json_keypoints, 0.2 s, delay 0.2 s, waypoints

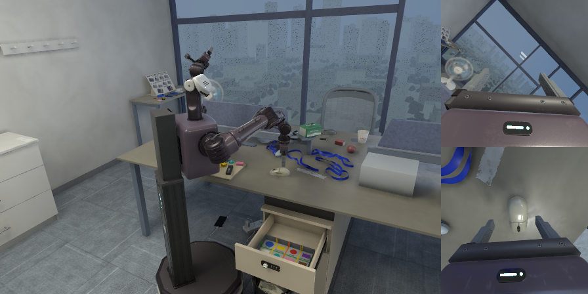R 583 3 393, 0 0 -100, -56 -83 0, 90. L 295 442 998, 56 77 30, 46 -60 65, 110. Base. Camera -386 -1378 1179, 35 86 -38, 92 -40 -5
{"right": {"points": [583.7, 3.4, 513.2, 614.4, 48.8, 393.1, 552.6, -42.2, 393.3]}, "left": {"points": [227.5, 350.0, 962.0, 325.3, 403.5, 1040.9, 264.9, 481.1, 955.8]}, "base": [0.0, 0.0, 0.000]}

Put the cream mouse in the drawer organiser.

{"right": {"points": [579.7, -5.8, 458.2, 607.4, 34.4, 338.1, 551.5, -46.1, 338.3]}, "left": {"points": [227.8, 350.7, 962.4, 325.9, 403.3, 1041.3, 266.0, 481.6, 956.5]}, "base": [0.1, 0.0, 0.000]}
